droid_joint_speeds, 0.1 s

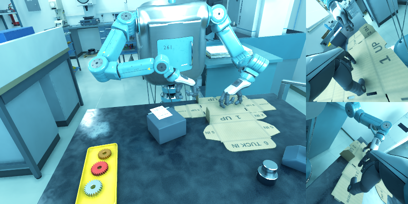R joints 61 34 -76 118 63 -56 -8, 373 -1 51, 1 7 -100, 10 99 7, 26, tips 16 19 107, 16 75 108, 6 43 75. L joints 21 32 -15 109 65 -85 -51, 422 194 6, 1 -1 -100, -21 98 -1, 36, tips 14 -12 112, 15 -83 114, 6 -43 75. Torso joints 245. Base. Camera 1129 -250 477, -87 9 -48, 15 99 -8

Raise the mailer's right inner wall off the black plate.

[-0.07, 0.34, 0.05, -0.28, 0.49, 0.28, -0.73, 0.73, 0.000, 0.000, 0.000, 0.000, 0.000, 0.000, 0.000, 0.000, 0.000, 0.00, 0.00, 0.00, 0.00, 0.00, 0.00, 0.00, 0.54, 0.000, 0.000, 0.000, 0.000, 0.000, 0.000, 0.000, 0.000, 0.000, 0.000, 0.000, 0.000, 0.00]
